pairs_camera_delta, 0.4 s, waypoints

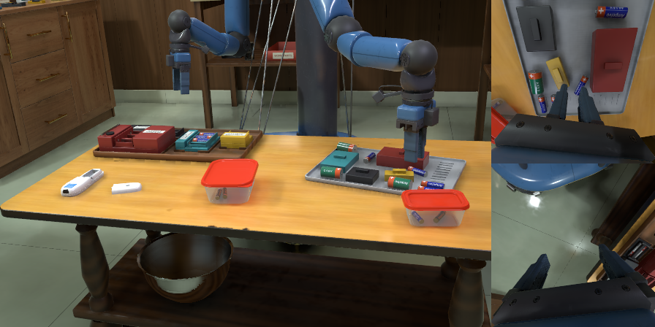R -221 -256 1824, -1 96 27, 36 25 -90, 94. L 390 -21 1228, 7 93 36, 68 -31 67, 23. Base. Camera 505, -6 -93 -36

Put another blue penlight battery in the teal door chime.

R: position x=+0 y=+0 z=+0 | L: position x=-37 y=+3 z=-12 rotation rx=-1.9 ry=-26.2 rz=-9.7 grip=+1 | base forward=+0 left=+0 turn_left=+0.0
